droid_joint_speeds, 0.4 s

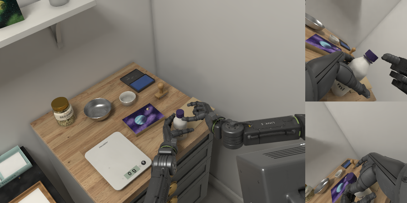R joints 26 75 -43 131 -7 -61 165, 538 -308 153, 85 43 -31, 46 -89 0, 39, tips 13 4 104, 12 74 105, 5 36 63, -8 34 55, -18 33 50. L joints 48 -15 -65 48 47 1 77, 562 -306 73, -4 -100 -8, -100 5 0, 81, tips 13 10 103, 18 -89 104, 3 -90 105, -11 -90 102, -24 -88 86. Torso joints 716. Camera 54 231 923, 56 -44 -70, -68 -73 -8

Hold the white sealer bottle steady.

[0.00, -0.02, 0.00, -0.02, 0.00, 0.00, -0.01, 0.52, 0.000, 0.000, 0.000, 0.000, 0.000, 0.000, 0.000, 0.000, 0.000, 0.000, 0.000, 0.000, 0.000, 0.000, 0.000, 0.06, -0.03, -0.09, -0.08, 0.05, 0.06, 0.06, 0.00, 0.000, 0.000, 0.000, 0.000, 0.000, 0.000, 0.000, 0.000, 0.000, 0.000, 0.000, 0.000, 0.000, 0.000, 0.000, 0.000]
